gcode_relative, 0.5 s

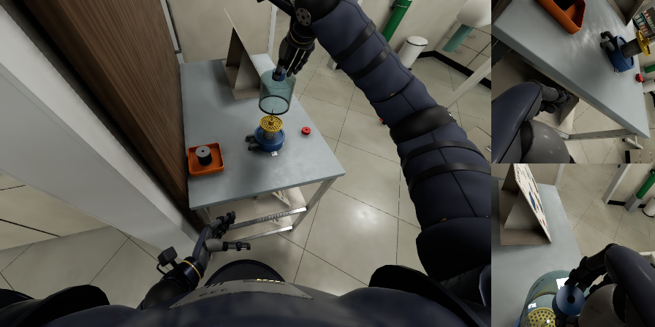R 633 -131 298, 12 24 -96, 90 -43 0, 30, tips 15 22 124, 21 66 126, 4 66 126, -13 59 122, -27 61 109. L 260 9 55, 28 -95 -17, -84 -33 43, 96, tips 15 12 123, 21 -106 124, 4 -106 125, -13 -107 122, -28 -104 102. Camera 123 -5 572, 57 -3 -82, -6 -100 0

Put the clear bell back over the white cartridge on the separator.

T1 G91 G1 X1.5 Y-0.3 Z-40.2 A0.0 B0.0 C0.0 S14.5
